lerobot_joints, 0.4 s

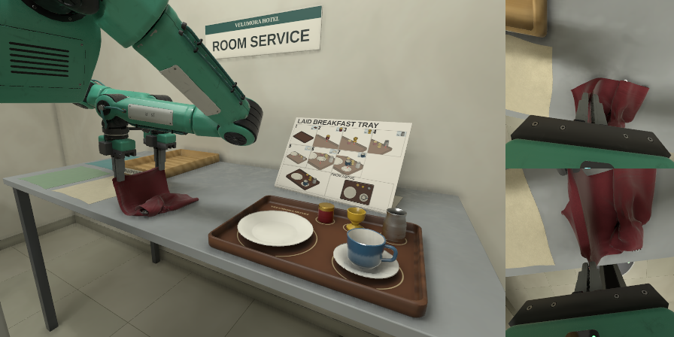R joints 52 12 -96 121 -131 92 -71, 282 60 108, 0 9 -100, -1 -100 -9, 2. L joints 63 26 -94 111 -119 91 87, 435 60 108, -1 10 -99, 0 -100 -10, 7. Torso joints 789. Base. Camera -176 -677 335, 84 49 -25, 51 -86 0
{"right_j1.pos": 51.8, "right_j2.pos": 12.1, "right_j3.pos": -96.5, "right_j4.pos": 120.9, "right_j5.pos": -131.4, "right_j6.pos": 92.1, "right_j7.pos": -71.3, "right_grip.pos": 2, "left_j1.pos": 62.9, "left_j2.pos": 25.6, "left_j3.pos": -93.6, "left_j4.pos": 110.9, "left_j5.pos": -118.5, "left_j6.pos": 90.6, "left_j7.pos": 87.5, "left_grip.pos": 6, "t1.pos": 788.8, "forward.pos": 0.0, "left.pos": 0.0, "turn_left.pos": 0.0}

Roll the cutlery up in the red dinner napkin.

{"right_j1.pos": 52.8, "right_j2.pos": 19.6, "right_j3.pos": -95.6, "right_j4.pos": 128.6, "right_j5.pos": -131.6, "right_j6.pos": 90.8, "right_j7.pos": -71.8, "right_grip.pos": 0, "left_j1.pos": 64.4, "left_j2.pos": 17.8, "left_j3.pos": -92.8, "left_j4.pos": 107.2, "left_j5.pos": -116.2, "left_j6.pos": 95.7, "left_j7.pos": 90.7, "left_grip.pos": 7, "t1.pos": 788.9, "forward.pos": -0.1, "left.pos": 0.1, "turn_left.pos": 0.0}
